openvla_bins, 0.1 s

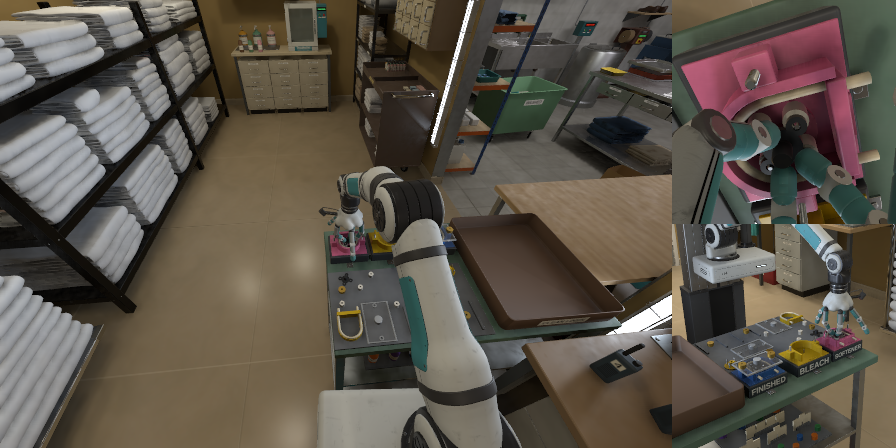R 48 53 1008, 1 71 70, 90 -31 30, 18, tips 0 -18 146, 100 -33 139, 9 13 146, -10 14 146, -98 -32 140. Base. Camera 1673, 0 -72 -70

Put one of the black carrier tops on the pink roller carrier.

128 127 127 128 128 128 36 128 127 128 128 128 128 129 129 128 128 128 128 128 128 128 128 128 128
